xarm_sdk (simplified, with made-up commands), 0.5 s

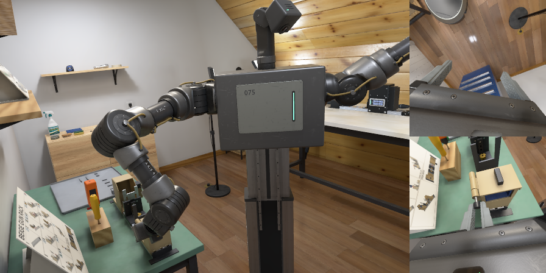R 297 -430 976, -60 -49 -64, -63 77 0, 14. L 353 513 1281, 0 0 -100, 0 100 0, 110. Base. Camera 1091 -75 1527, -95 -15 -27, -13 99 -9
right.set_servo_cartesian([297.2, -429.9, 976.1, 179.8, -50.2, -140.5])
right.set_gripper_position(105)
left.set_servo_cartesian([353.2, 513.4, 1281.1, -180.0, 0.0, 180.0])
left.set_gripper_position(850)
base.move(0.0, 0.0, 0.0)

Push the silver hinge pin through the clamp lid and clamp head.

right.set_servo_cartesian([286.2, -438.7, 976.3, 179.8, -50.1, -140.6])
right.set_gripper_position(4)
left.set_servo_cartesian([352.8, 513.0, 1281.4, -180.0, 0.0, 180.0])
